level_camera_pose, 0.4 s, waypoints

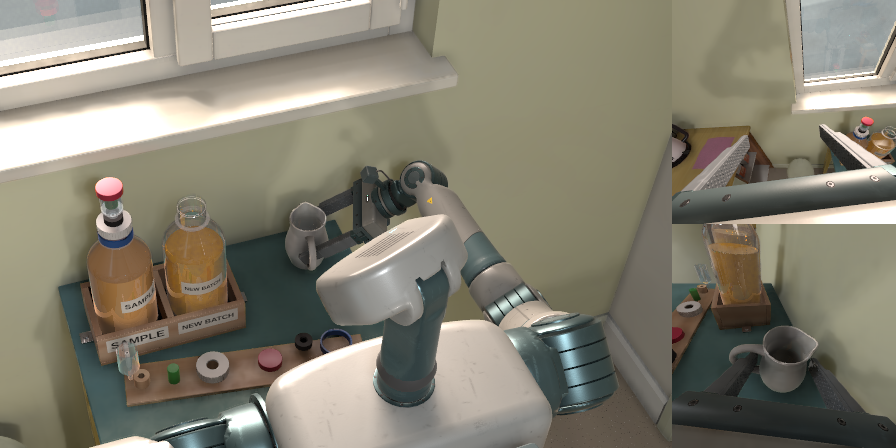R 17 1538 1451, -80 60 1, 2 0 100, 94. L -512 974 942, -43 59 69, 87 5 49, 128. Base. Camera 1598, 3 72 69, 100 -5 0
R504885613420560501502500600094 L372743485457559569587505549128 B500500500

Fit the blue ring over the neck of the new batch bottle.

R520877603422561510512500599087 L372743485457559568587505549128
